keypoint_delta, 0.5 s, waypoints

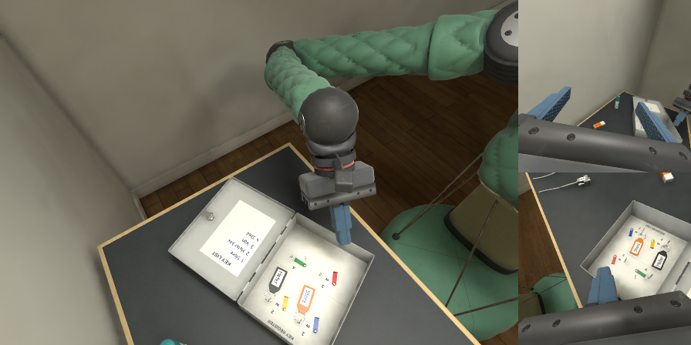R 116 489 200, 15 78 -61, -97 0 -24, 0. L 177 258 -219, -93 7 36, 37 13 92, 110. Camera 576, -5 82 57, 100 6 0

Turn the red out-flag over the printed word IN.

R514553453495513518495513518 L501500500
